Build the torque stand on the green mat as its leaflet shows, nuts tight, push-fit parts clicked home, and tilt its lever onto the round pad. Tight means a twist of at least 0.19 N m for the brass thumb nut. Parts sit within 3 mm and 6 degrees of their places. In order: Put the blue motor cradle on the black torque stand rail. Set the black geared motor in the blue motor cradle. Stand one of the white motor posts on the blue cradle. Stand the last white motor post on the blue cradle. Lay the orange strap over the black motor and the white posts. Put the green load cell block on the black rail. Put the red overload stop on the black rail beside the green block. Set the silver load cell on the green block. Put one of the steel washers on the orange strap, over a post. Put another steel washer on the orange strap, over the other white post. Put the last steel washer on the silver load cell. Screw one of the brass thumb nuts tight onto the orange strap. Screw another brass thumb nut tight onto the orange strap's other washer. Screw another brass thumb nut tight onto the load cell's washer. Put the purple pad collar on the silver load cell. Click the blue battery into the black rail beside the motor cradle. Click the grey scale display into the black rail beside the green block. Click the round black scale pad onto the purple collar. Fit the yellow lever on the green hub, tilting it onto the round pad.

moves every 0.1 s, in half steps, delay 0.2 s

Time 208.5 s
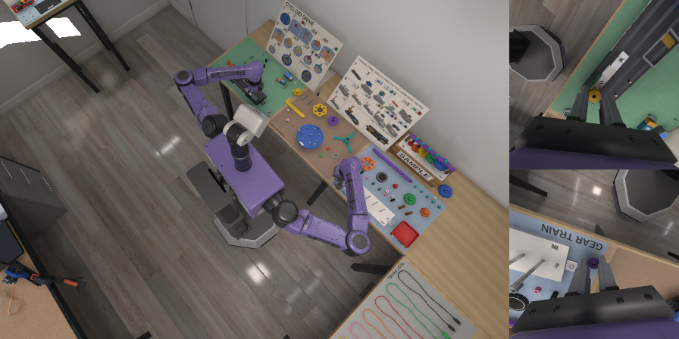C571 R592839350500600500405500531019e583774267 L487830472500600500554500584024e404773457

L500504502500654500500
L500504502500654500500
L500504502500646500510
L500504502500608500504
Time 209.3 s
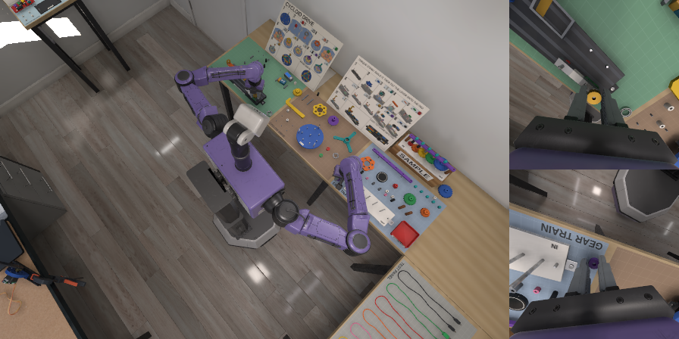C571 R592839350500600500405500531019e583774267 L486830472500600500596500471028e404773457

L492498499
L487498485
L485498468
L493498465
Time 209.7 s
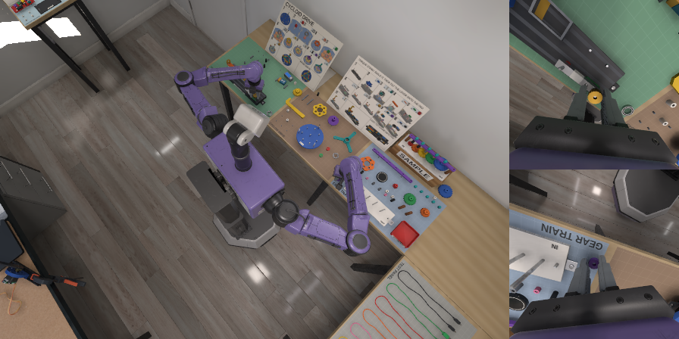C571 R592839350500600500405500531019e583774267 L486830471500600500595500470029e403774456

L506500479
R498498500 L520500522
L528500561
L518500566
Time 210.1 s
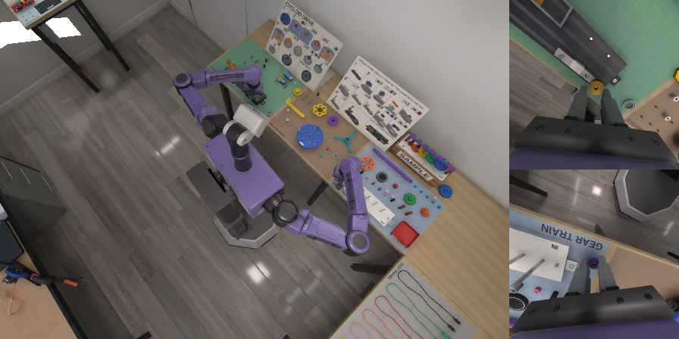C571 R592838350501600500405500531019e583774267 L486830469500600500595500470028e403774456

L502500542
L481500486
L472500441
L482498434
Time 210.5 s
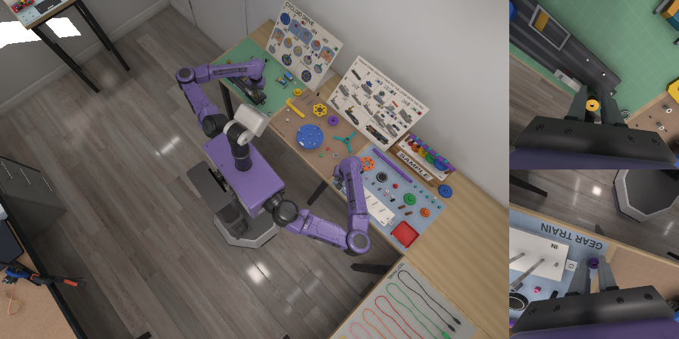C571 R592839350500600500405500531019e583774267 L487830475500600500595500470029e405771457

L500500460
L517500514
L526500559
L518500566
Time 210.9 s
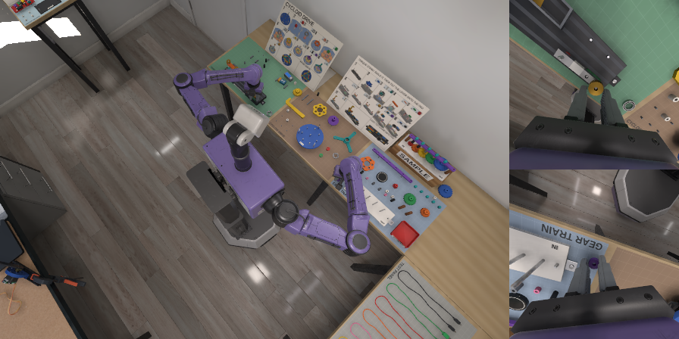C571 R592838350501600500405500531019e583774267 L486830470500600500595500470029e403774456

L502500540500498500500
L485500484500486498500
L476500439502472498500
L490498435502460498500
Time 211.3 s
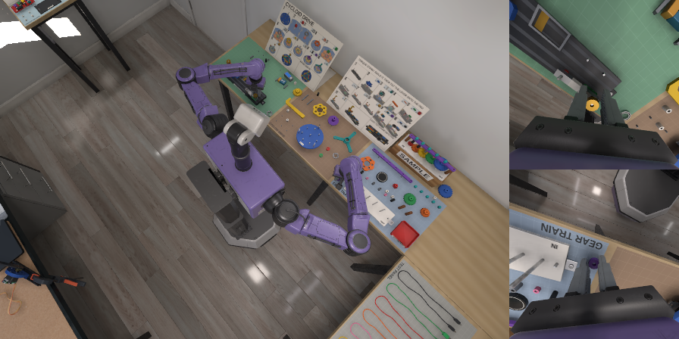C571 R592839350500600500405500531019e583774267 L487830474500600500596500473028e405771458

L506498462500454500500
L512500517500454502500
L508502563498454502500
L493502566500452500500
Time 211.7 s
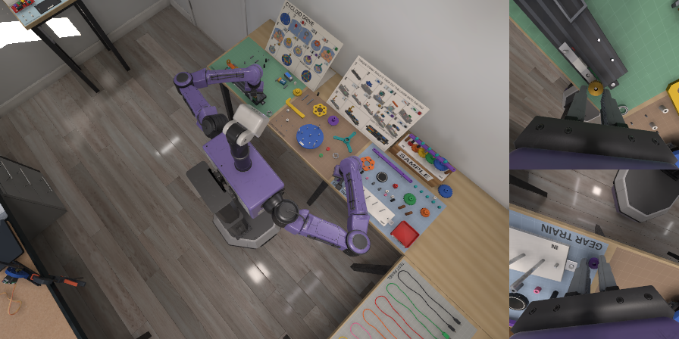C571 R592838350501600500405500531019e583774267 L487830469500600501600500494028e404773456

L484500537500452500500
L492500479500452500500
L508500437500454500500
L522500438500454500500
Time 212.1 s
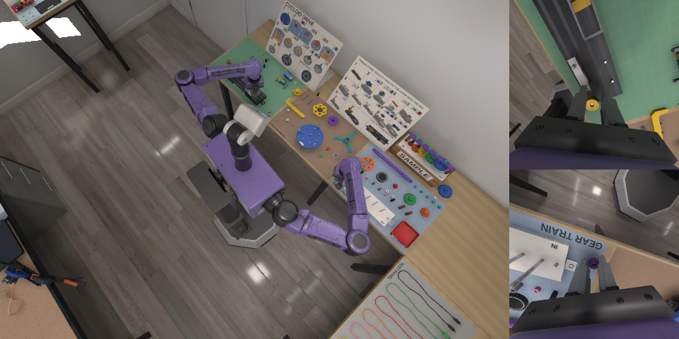C571 R592839350500600500405500531019e583774267 L485830474500600500597500524028e404773456

L525500468500454500500
L502500522500452500500
L476500560500452500500
L462500555500452500500
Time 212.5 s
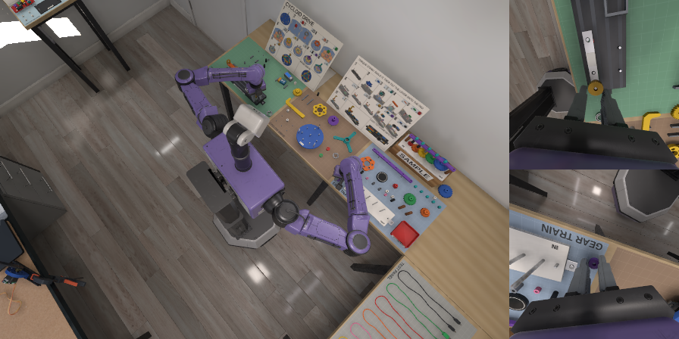C571 R592839350500600500405500531019e583774267 L488830469500600500590500544029e405771458

L467500525500454498500
L504500480500454500500
L537500447500456500500
L543500450502468502500
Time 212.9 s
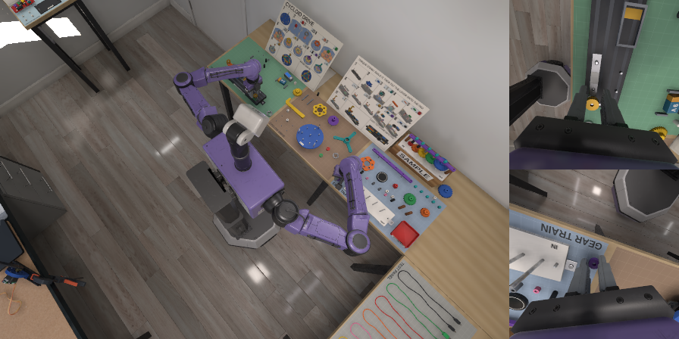C571 R592838350501600500405500531019e583774267 L484830475500600500575500566028e402775455

L529500467
L512500483500492500500
L503500492
hold
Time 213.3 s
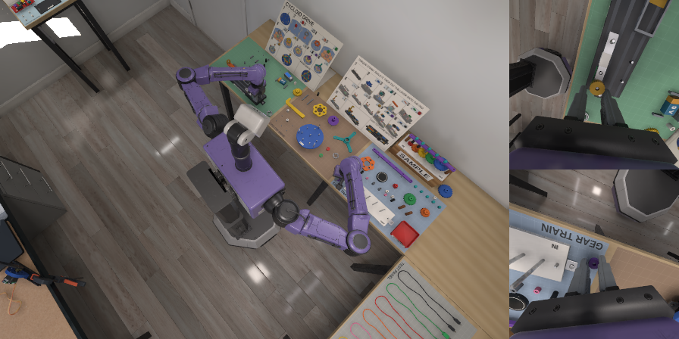C571 R592839350500600500405500531019e583774267 L489830469499600501565500576028e406769458

hold
hold
L506500505
L505500515
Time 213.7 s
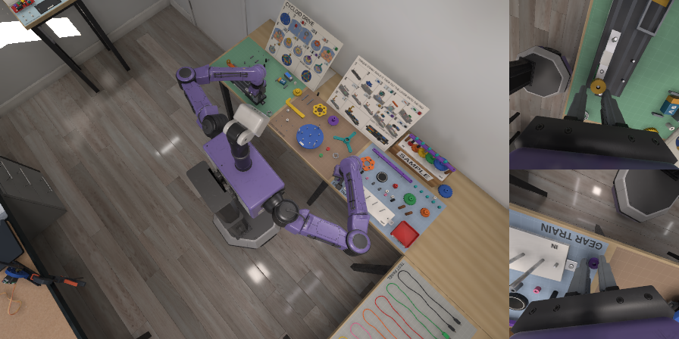C571 R592839350500600500405500531019e583774267 L490830468500600501565499576028e406769458

L480500538
L452500554
L445500543
L462500520
